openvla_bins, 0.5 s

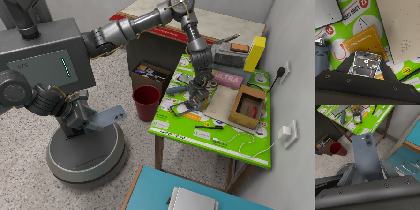R -227 54 751, 49 33 81, 47 67 -57, 72. L 200 -13 1076, -2 66 75, 43 69 -59, 73. Camera 818, 1 -65 -76

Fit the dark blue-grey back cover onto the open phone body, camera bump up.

128 128 128 128 128 128 160 127 124 123 129 128 128 162
